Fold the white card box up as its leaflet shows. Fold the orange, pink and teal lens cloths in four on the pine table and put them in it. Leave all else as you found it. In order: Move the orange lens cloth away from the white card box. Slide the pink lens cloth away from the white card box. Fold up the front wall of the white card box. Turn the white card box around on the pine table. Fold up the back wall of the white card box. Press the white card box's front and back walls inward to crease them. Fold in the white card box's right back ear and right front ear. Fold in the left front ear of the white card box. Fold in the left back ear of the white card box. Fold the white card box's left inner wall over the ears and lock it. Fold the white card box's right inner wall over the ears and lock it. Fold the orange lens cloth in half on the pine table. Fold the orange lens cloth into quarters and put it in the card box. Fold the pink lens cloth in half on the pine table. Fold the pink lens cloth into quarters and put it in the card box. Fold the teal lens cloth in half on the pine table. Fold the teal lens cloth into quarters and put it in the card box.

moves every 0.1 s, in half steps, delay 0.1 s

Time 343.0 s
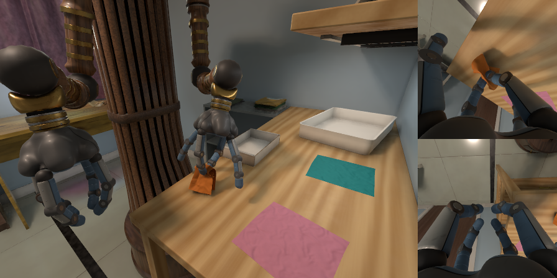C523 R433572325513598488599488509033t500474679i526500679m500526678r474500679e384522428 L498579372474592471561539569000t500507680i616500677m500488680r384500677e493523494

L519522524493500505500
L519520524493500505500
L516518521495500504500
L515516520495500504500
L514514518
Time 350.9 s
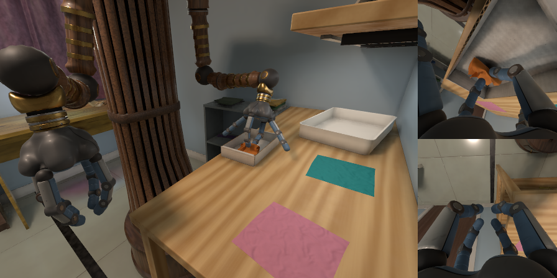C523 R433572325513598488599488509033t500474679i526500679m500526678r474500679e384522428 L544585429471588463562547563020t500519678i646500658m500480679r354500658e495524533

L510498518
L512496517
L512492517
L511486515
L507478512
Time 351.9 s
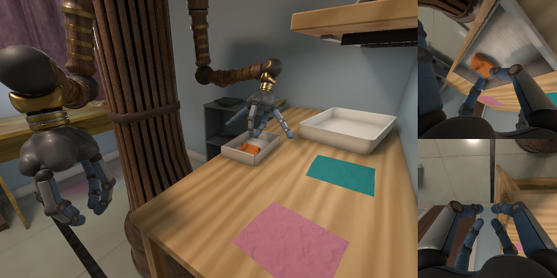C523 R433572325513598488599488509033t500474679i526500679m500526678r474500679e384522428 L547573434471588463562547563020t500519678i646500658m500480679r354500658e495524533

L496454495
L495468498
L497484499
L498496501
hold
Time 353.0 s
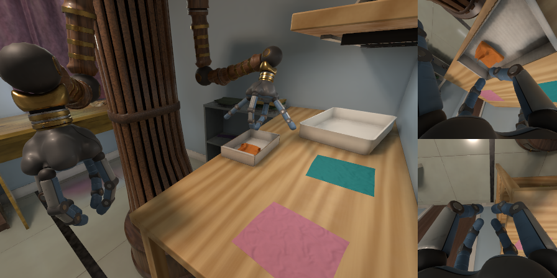C523 R437570324513598488599488508033t500474679i526500679m500526678r474500679e388523426 L546565427475590464559543568020t500519678i646500658m500480679r354500658e495524528

R534486494502502499500 L495490452508484492500
R538486492 L495490448509484492500
R542486491 L493492444509482492500
R542484491500502500500 L492490440509480490500
R542484491 L494490441510480489500
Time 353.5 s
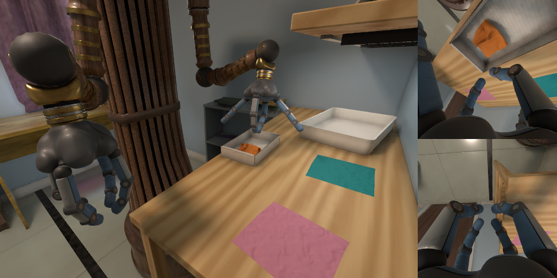C523 R448567321513598489599487506033t500474679i526500679m500526678r474500679e399524421 L545563412488594469550533581020t500519678i646500658m500480679r354500658e496525517

R542484491500502500500 L494490441511482491500
R543484493 L494490440509482492500
R542484491500502500500 L494490440509480490500
R542484491 L492490442509482490500
R538484492500502500500 L493490449509482492500
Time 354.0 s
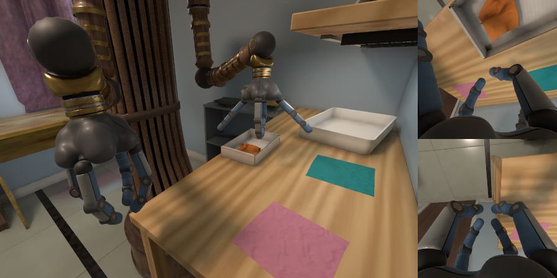C523 R459563318513599489599487504033t500474679i526500679m500526678r474500679e411525417 L543561396501597478536520591020t500519678i646500658m500480679r354500658e496524500

R536486493 L495490452508484492500
R533488495 L496492456508486492500
R529490496498502501500 L497492462506488493500
R523490499 L495494469504490494500
R512492502 L497496484503494497500
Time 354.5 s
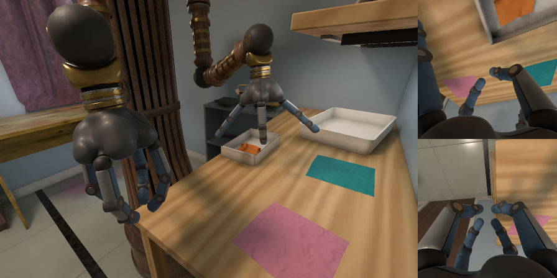C523 R468561315513599489599488503033t500474679i526500679m500526678r474500679e420524415 L542559384510598485525512596020t500519678i646500658m500480679r354500658e496521486

hold
R501498502
hold
hold
R499508503e506508498 L499508503e494508496
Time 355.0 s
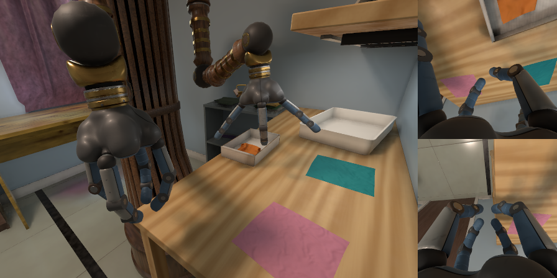C523 R468560315513599488599488503033t500474679i526500679m500526678r474500679e421524414 L542559383510598486524511596020t500519678i646500658m500480679r354500658e496521485

R499524503e506526498 L499526503e494524496
R499540503e504538498 L499540503e499538498
R501548502e500542500 L502548504e500542500
R502546504e500542500 L502548504e500542500
R500540504e502542499 L499542503e501542497
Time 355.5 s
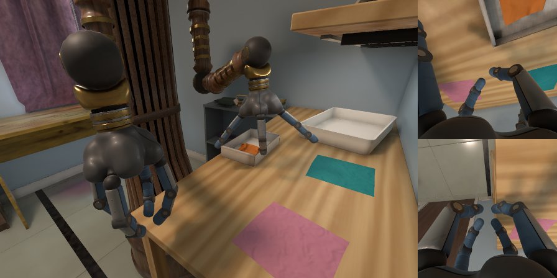C523 R468572315513599489599488503033t500474679i526500679m500526678r474500679e420534415 L542570383510598486524511596020t500519678i646500658m500480679r354500658e495530485

R499532503e506542499 L499534503e500540496
R499520503e512534497 L499520503e499534494
L501506502
hold
R499498503
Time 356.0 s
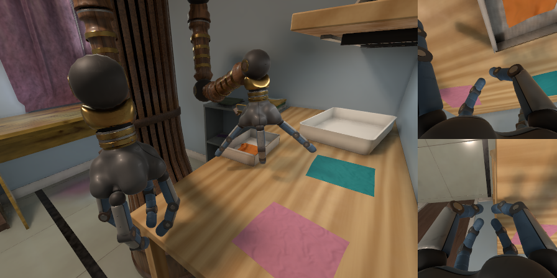C523 R468576315513599488599488503033t500474679i526500679m500526678r474500679e421541415 L542575383510598486524511596020t500519678i646500658m500480679r354500658e495537485

hold
hold
Lt500504502i499500501m500497501r501500501
Lt500524508i491500507m500477507r509500507
Lt500545509i479500515m500445508r521500515
Lt500573501i470500518m500427502r531500518
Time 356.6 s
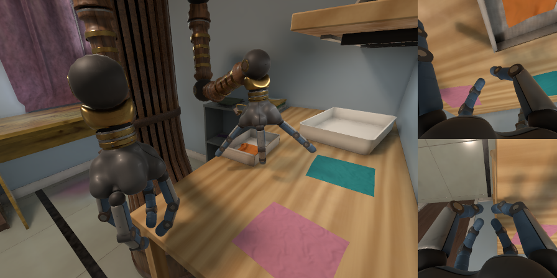C523 R468577315513599488599488503033t500474679i526500679m500526678r474500679e421541415 L542575383510598486524511596046t500534684i641500662m500468683r359500662e495537485

Lt500561495i473500514m500434494r528500515
Lt500542492m500457491r517500508
Lt500519494
Lt500510496
Lt500504498
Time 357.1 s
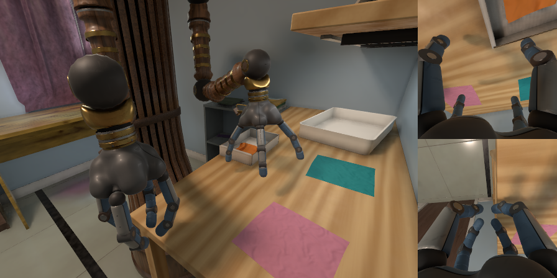C523 R468577315513599488599488503033t500474679i526500679m500526678r474500679e421541415 L542575383510598486524511596196t500608680i611500678m500392680r389500679e495537485

Lr501500500
hold
R503498501t500495500i505500500m500505500r495500500 L500498500t500491500i494500500m500505500r506500500
R508498499t500490500i511500500m500510500r489500500 L502498495t500487500i489500500m500511500r511500500
R514498496t500485500i516500500m500515501r484500501 L505496491502498499500t500488500i488500500m500511500r512500500
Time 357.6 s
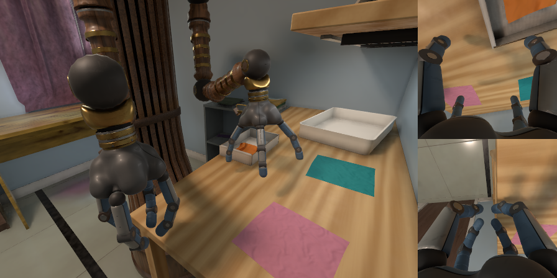C523 R469577315513599488599488503038t500471679i528500679m500528678r472500678e422540414 L542575383510598486524511596192t500605679i607500679m500393679r394500679e495537484

R515498495502502499500t500483500i518500500m500518501r482500501 L508496488503498501500t500492500i488500500m500511500r511500500
R516498497t500482500i519500500m500519500r481500500 L507496486503498501500t500495501i488500500m500511500r511500500
R520498496t500485500i516500500m500516500r484500500 L507498486t500496500i488500500m500511500r511500500
R520500496 L509496485501496502500t500495500i488500500m500510500r511500500
R522500495501500502500 L509496485501496502500t500493500i488500500m500511500r511500500
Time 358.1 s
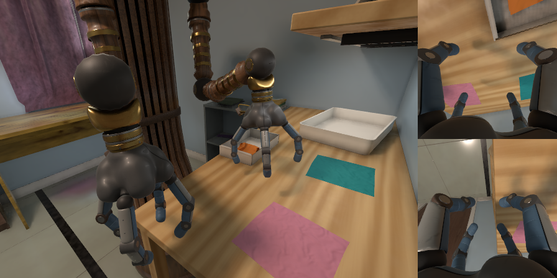C523 R473577313513599489599487502088t500446679i553500679m500553679r447500679e427540412 L544575379510599488522509597161t500592679i587500679m500412679r412500679e495535477

R524498494 L510498483503496501500t500492500i488500500m500511500r511500500
R525498493 L509500481t500492500i488500500m500511500r511500500
R525500493501502502500 L509500481500496500500t500491500i488500500m500511500r511500500
R524500494 L509500481t500491500i488500500m500511500r512500500
R526500495 L511502480500496500500t500491500i488500500m500512500r512500500
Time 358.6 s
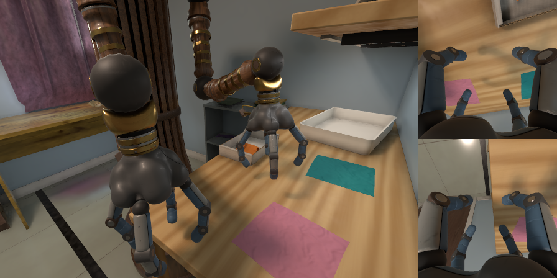C523 R480577311511599491599489501093t500444679i556500679m500556679r444500679e435538410 L547575373509599490519508598133t500580679i569500679m500428679r429500679e496532470

R527500493 L510502478500496500500t500491500i489500500m500512500r512500500
R527500493500502500500 L510504478500496500500t500490500i495500500m500511500r505500500
R530500494501502502500 L510506478500496500500t500488500i496500500m500506500r505500500
R530502494 L512506477500496500500t500488500m500504500r504500500
R530500494 L512506477500496500500t500499499i496500499m500504499r504500499
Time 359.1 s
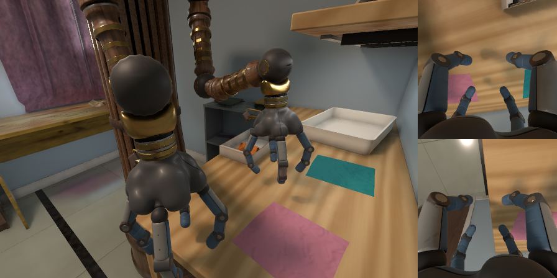C523 R488578308510599491599490500093t500444679i556500679m500556679r444500679e443535407 L550577366509599491515507599102t500564679i558500679m500442679r441500679e498528463

R528502494500502500500 L511506476498496501500t500496499i490500498m500510498r510500498
R530502494 L509506476500494500500t500496500i499500500m500500499r501500500
R531502495501500502500 L512506477t500494499i496500499m500505499r505500499
R533500495501500502500 L512506477500496500500t500497500i505500501m500495501r496500501
R532500493501502502500 L512504477
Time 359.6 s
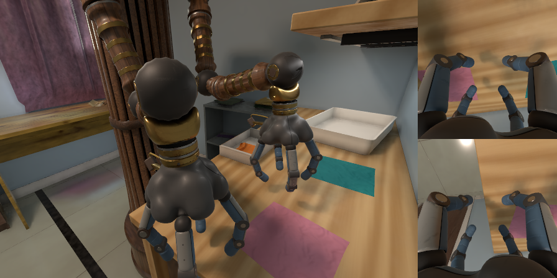C523 R496579306509599492600491499093t500444679i556500679m500556679r444500679e450533404 L553579359509599493511506599089t500556678i552500678m500448678r447500678e500524456

R530502494502502504500 L512504477501498502500t500500501i504500501
R531502495 L513504475502498504500
R533502496501500502500 L513504475503496503500
R532504497502500504500 L512504477
R530504498502500504500e536480487 L512502477501498502500
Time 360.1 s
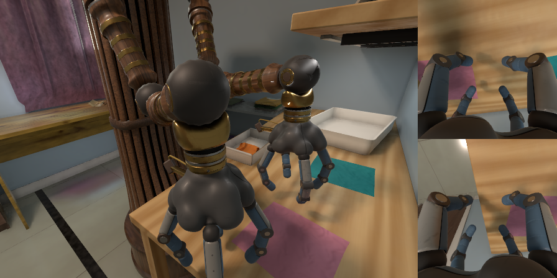C523 R505581303506600494600493498093t500444679i556500679m500556679r444500679e457529401 L557581352507600495508504600093t500556679i556500679m500444679r444500679e503517447

R527504497 L513504479501498502500
R529504496501502502500 L513504479503498501500
R527506497502502504500 L509506481503498501500
R525504498 L510504483501498502500
R521506498501500502500 L511506484501498502500
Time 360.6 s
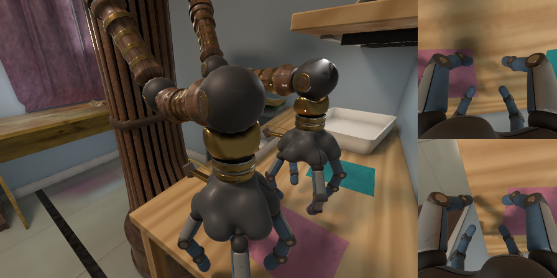C523 R512583302503600496600496497093t500444679i556500679m500556679r444500679e464524398 L560583345505600498506502600093t500556679i556500679m500444679r444500679e508510439

R521506498501500502500 L509506485501498502500
R518506497501500502500 L508506488501498502500
R514508498502502504500 L509508490501500502500
R514508498 L506510493501500502500
R513510499501502502500 L506510493501500502500
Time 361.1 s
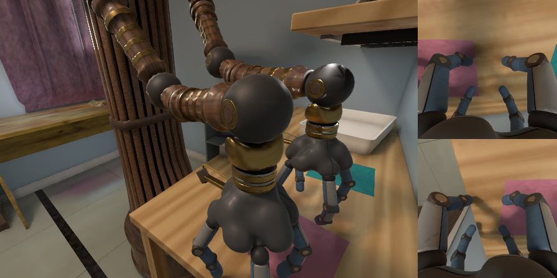C523 R517585300501600498600499496093t500444679i556500679m500556679r444500679e468521394 L562586341503600500505500600093t500556679i556500679m500444679r444500679e513503434

R510512498501502502500 L505510496503500501500
R510512498501500502500 L505508496501500502500
R507508501501500502500 L504508498501500502500
hold
hold
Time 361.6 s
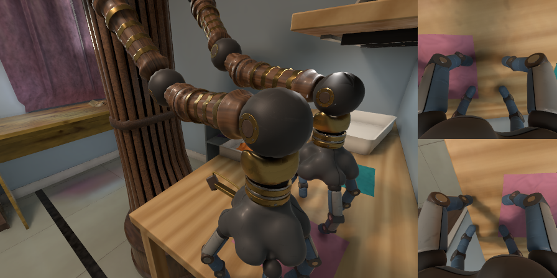C523 R520589299499600499600501495093t500444679i556500679m500556679r444500679e470519392 L564589339502600502505498600092t500556679i556500679m500444679r444500679e517498430

L498498505
hold
hold
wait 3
R501498502 L499500507
R501500502
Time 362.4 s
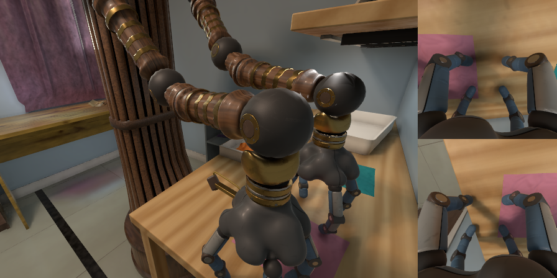C523 R520589299499600499600501495093t500444679i556500679m500556679r444500679e470519392 L564589339502600501505498600093t500556679i556500679m500444679r444500679e516498431

R499500503 L500500504
R499500503 L500502504
R499502503m500501500
hold
hold
R499502503
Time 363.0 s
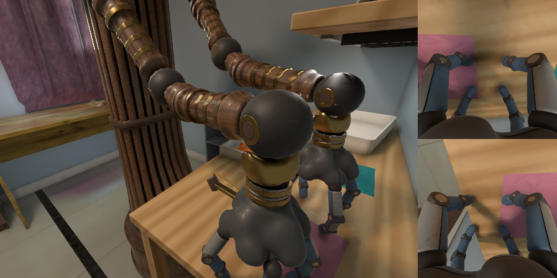C523 R520589299499600499600501495093t500444679i556500679m500556679r444500679e470519392 L564589339501600501505499600093t500556679i556500679m500444679r444500679e516498431

hold
Rm501501500
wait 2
Rt500506500i496500501m500496501r506500500 L497500503t500495500i495500500m500505500r505500500
R502502504t500511500i490500501m500490501r511500500 Lt500489500i490500500m500510500r511500500
R502502506t500503499i496500499m500496499r505500499 L496500502t500497499i496500499m500504499r505500499
R502502506t500502500i498500500m500498500r502500500 L496500502t500493498i489500497m500511497r511500497
R500502504t500503500i495500500m500495500r503500500 L496500502t500489497i482500495m500518495r517500495
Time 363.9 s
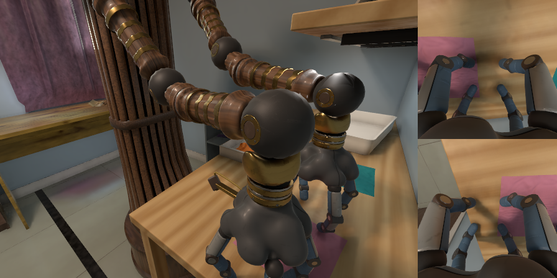C523 R521589300499600499600500495082t500450679i551500678m500551678r451500679e470519392 L563589339501600501504499600079t500549678i549500678m500450678r452500678e517498430

R502502506i496500500m500496500 L496500502t500487497i481500495m500519495r518500495
R503502507i495500500m500495500 L496496502t500491498m500514497
Rt500504499i495500499m500495499r506500498 L496496500t500506503i509500504m500491504r490500504
R501502506t500501500i500501501m500499501r501500500 L496498500
Ri500501501m500499501
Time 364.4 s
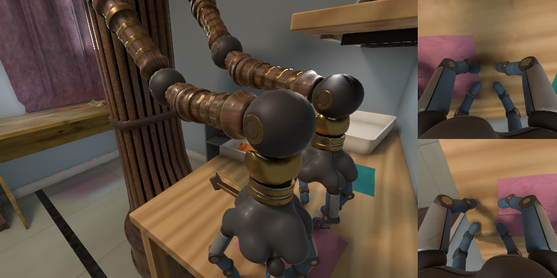C523 R521589300499600499600501495069t500456678i545499678m500545678r457500678e470519392 L562589338502600502505498600063t500543678i540499677m500460677r460500677e517496429

Rt500499500
Rt500499500 Li505501502m499496502
Rm501501500 Lm499496502
L500498504t500505500i510501502m499490502r495500500
Ri502501501 L501496506t500510500i517501501m499483501r490500500
Lt500510499i519501500m499481500r490500500
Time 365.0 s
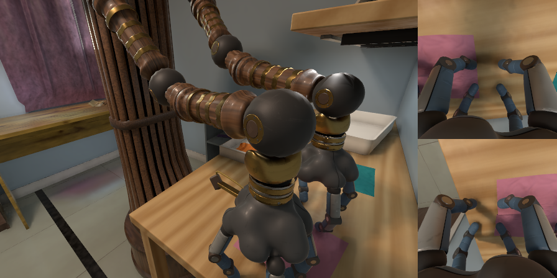C523 R521589300499600499600501495070t500455679i544500678m500545678r455500679e470519392 L562589338502600502504498600080t500550679i550500679m500450679r451500679e517497430

L501496508t500507500i516501500m499484500r493500500
Rm501501501 L501494508m499489500
Ri503501501m501502501 L503496507t500501500i499500500m500500501
L503498507i493500500m501506500
L503500507m501508500
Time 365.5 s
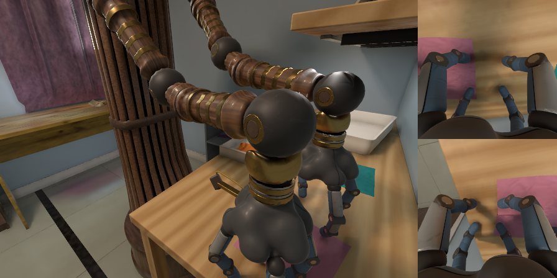C523 R521589300499600499600501495070t500455679i545500679m500545679r455500679e470519392 L563589339502600502505498600099t500557679i561501679m500438679r444500679e516498430

Rm501502501 L503500507
L502502506
L500502504m500502500
Ri503501501 Li499499500
Li498499500
L500502504
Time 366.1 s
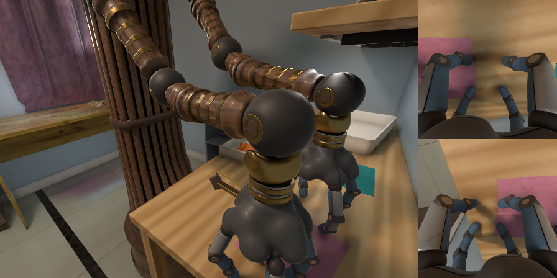C523 R521589300499600499600501495071t500455679i545500679m500545679r455500679e470519392 L564589339501600501505499600094t500557679i556500679m500443679r444500679e517498431

Lm499501500
hold
Rm501502501
Ri504501502 Lm499501500
Li499499499
L499504507
hold
R500504504 L498504505i501500500
L500506504i501501501
R500506504
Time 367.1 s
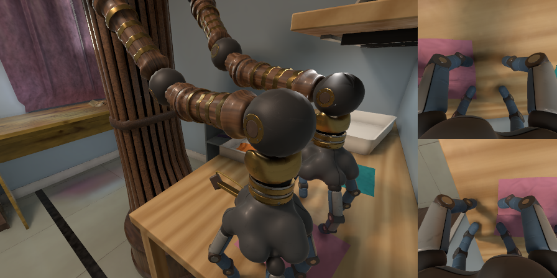C523 R521589300499600499600501495071t500455679i545500679m500545679r455500679e470519392 L564589339502600501505499600093t500557679i555500678m500445678r444500679e517498431

Li501500501
Rm500502500 Lm500499501
Ri504500501 L499506507i502500501
R499504503
Ri505500501 Lm500498501
hold
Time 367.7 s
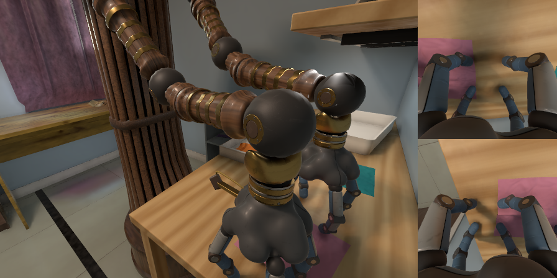C523 R521589300499600499600501495071t500455679i545500679m501546679r455500679e470519392 L564589339501600501505499600092t500557679i556500679m500445679r444500679e517498431

Lm499498501
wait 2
Lt500496500i497500500m499503500r504500500
Rm499501501 L495506504t500491500i491500500m500509500r509500500
L494506502t500499500i498500500m500502500r502500500
L494506502t500496499i492500498m500509498r508500498
L495506504t500497500i498500500m501502500r503500500
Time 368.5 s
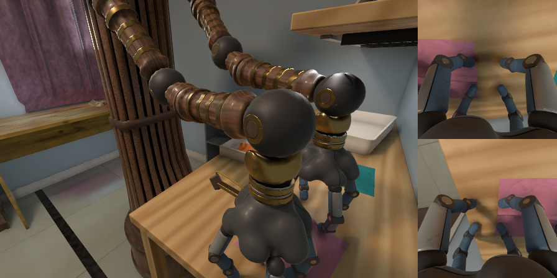C523 R521589300499600499600500495071t500455679i546500679m500545679r455500679e470519392 L563589338501600501504499600083t500552679i550501678m499450678r450500678e517497430

Ri504500502 L494504502i497499501m501503501r504500500
R500504504 L494502502t500497501m501501502r502500501
L492504501t500497500i498499501m501502501
Ri504500502 L492504501t500496499i497499500m501503500r505500499
Lt500499500i501499501m501499501r501500500
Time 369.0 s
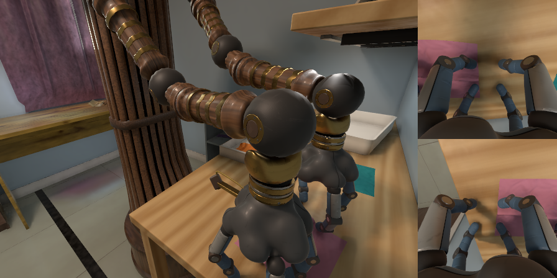C523 R521589300499600499600501495071t500455679i545500679m500545679r455500679e470519392 L562589338501600501504499600070t500545679i545501678m499456678r455500679e517496429

Lt500498499i499499500m501501500r503500499
Lt500501500i501499501m501498501r499500500
hold
Rt500504500i497500500m500497500r504500500 Lt500498501i499499501m501501501r502500501
R502504504t500505500i495500500m500495500r505500500 L497504503t500497501i497499501m501503501r503500501
R502504506i495500500m500495500r505500500 L494504502t500496501r504500501
R503504507t500505500i495500500m500495500r505500500 L494504502t500495500i497499501m501503501r505500500
